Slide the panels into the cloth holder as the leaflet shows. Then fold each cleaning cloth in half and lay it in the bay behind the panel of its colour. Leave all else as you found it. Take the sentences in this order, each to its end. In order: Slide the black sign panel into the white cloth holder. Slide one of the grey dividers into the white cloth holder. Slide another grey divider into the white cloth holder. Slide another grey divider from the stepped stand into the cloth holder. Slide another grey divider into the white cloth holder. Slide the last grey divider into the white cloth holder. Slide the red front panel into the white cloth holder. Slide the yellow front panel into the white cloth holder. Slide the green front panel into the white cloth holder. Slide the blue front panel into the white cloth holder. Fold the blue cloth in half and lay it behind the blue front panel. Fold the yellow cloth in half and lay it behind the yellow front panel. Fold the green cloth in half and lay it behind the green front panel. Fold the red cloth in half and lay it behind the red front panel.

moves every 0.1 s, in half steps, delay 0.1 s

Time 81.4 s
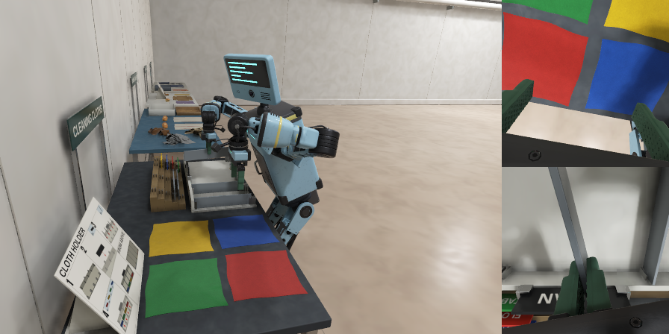C520 R445638685499600499541499409005e454578763 L493610509501600500476500597110e568569511

R530544532501526499500
R519566520500518500500
R507578510
R500574503500502500500
R497558500
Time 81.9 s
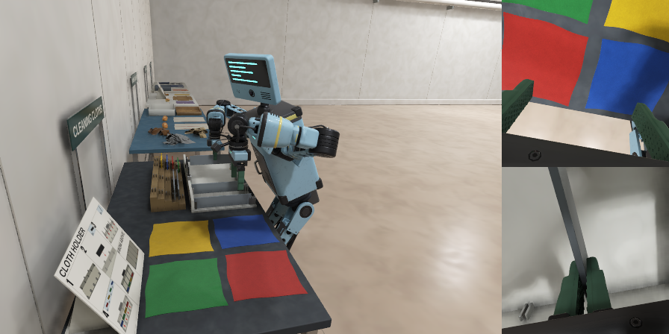C520 R450653691499600499525500403005e456587767 L493610509501600500476500597110e568569511

R496536498
R499516499e496502496
Re499496499
hold
hold
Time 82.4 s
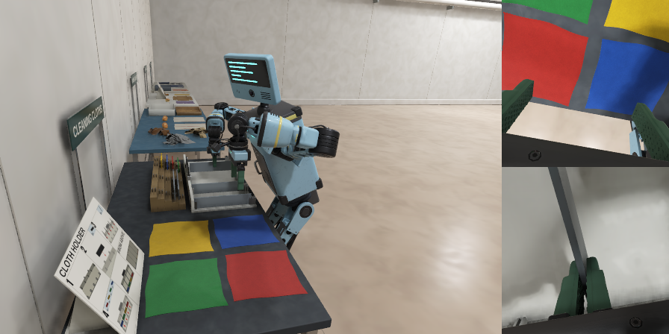C520 R450660691499600499525500403005e455588766 L493610509501600500476500597110e568569511

hold
R500500500
R497502500
R497506500
R499510499
R499510499
R497508500
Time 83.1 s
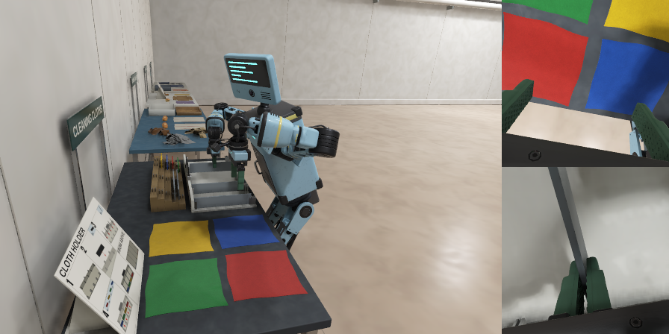C520 R449662691499600500525500403005e454589766 L493610509501600500476500597110e568569511

R497508500
R497510500
R497508500
R499508499
R499506499
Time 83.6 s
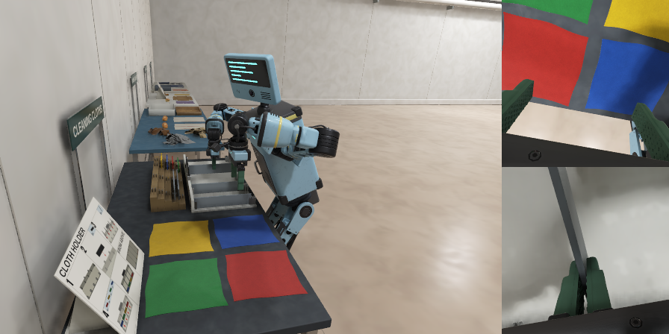C520 R449665691499600499525500403005e453590765 L493610509501600500476500597110e568569511

R500506500
R500504500
R500504500
R500504500
hold
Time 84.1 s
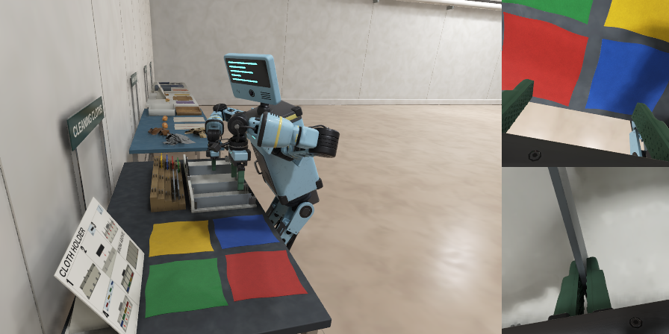C520 R449666691499600500525500403005e453591765 L493610509501600500476500597110e568569511

R500502500
R500504500
R500504500
R500504500
R500504500
